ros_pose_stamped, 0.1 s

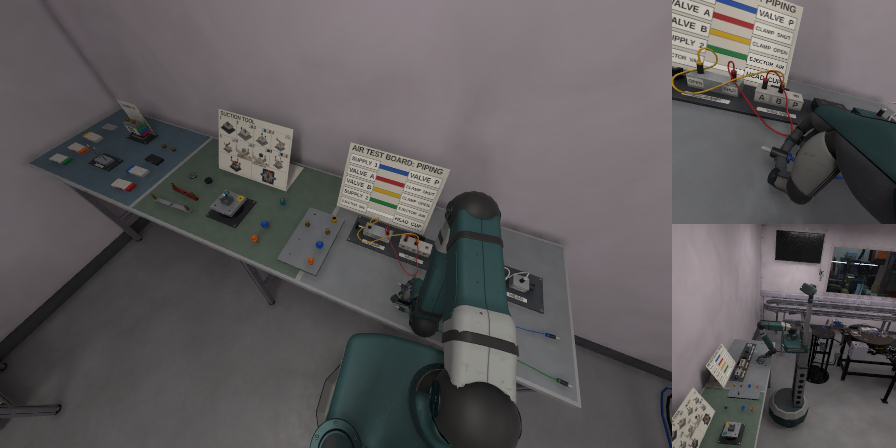R 416 55 890, 26 37 -89, 91 -42 9, 1, tips 19 34 106, 19 56 108, 7 44 63. Base. Head 18 55. Camera 9 195 1799, 55 18 -82, 31 -95 0
pose: {position: {x: 0.4161, y: 0.0552, z: 0.8901}, orientation: {x: -0.812, y: -0.534, z: -0.218, w: 0.087}}
gripper: {position: 0.0009}
thumb: {thumb_x: 0.0190, thumb_y: 0.0344, thumb_z: 0.1062}
index: {index_x: 0.0186, index_y: 0.0563, index_z: 0.1076}
middle: {middle_x: 0.0068, middle_y: 0.0443, middle_z: 0.0630}
base: {forward: 0.0000, left: 0.0000, turn_left: 0.000}
head: {pan: 0.313, tilt: 0.958}

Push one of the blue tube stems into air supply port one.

pose: {position: {x: 0.4314, y: 0.0478, z: 0.9139}, orientation: {x: -0.789, y: -0.581, z: -0.198, w: 0.038}}
gripper: {position: 0.0000}
thumb: {thumb_x: 0.0191, thumb_y: 0.0440, thumb_z: 0.1006}
index: {index_x: 0.0206, index_y: 0.0473, index_z: 0.1026}
middle: {middle_x: 0.0068, middle_y: 0.0447, middle_z: 0.0618}
